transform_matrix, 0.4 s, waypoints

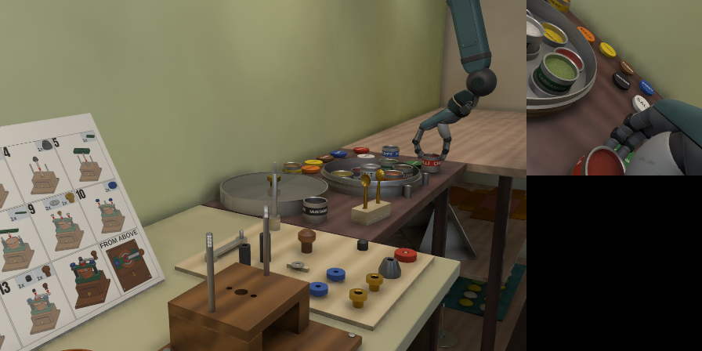R 422 -44 913, 0 0 -100, 99 -17 0, 45, tips 15 16 124, 24 76 125, 6 76 125. Base. Camera 160 1484 1250, 45 -86 -26, -89 -46 -1
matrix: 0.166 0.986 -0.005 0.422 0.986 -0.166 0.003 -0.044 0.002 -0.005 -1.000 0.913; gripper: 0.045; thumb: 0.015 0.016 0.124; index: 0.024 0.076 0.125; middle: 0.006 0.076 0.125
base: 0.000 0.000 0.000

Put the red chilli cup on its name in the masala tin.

matrix: 0.066 0.998 -0.004 0.468 0.998 -0.066 0.002 -0.013 0.001 -0.004 -1.000 0.960; gripper: 0.029; thumb: 0.016 0.039 0.119; index: 0.023 0.065 0.123; middle: 0.006 0.066 0.122
